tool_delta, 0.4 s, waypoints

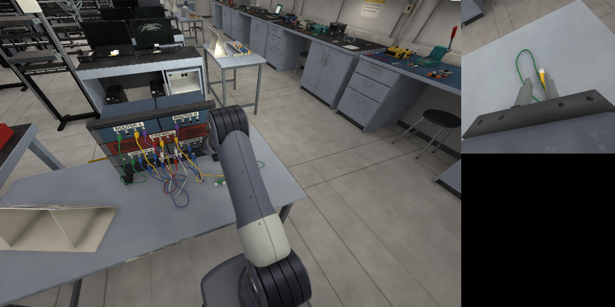R 62 686 604, 68 72 14, 20 0 -98, 26. Base. Head -20 45. Camera 753, 0 71 71, 100 0 0

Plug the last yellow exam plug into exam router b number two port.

R479508544499496501500
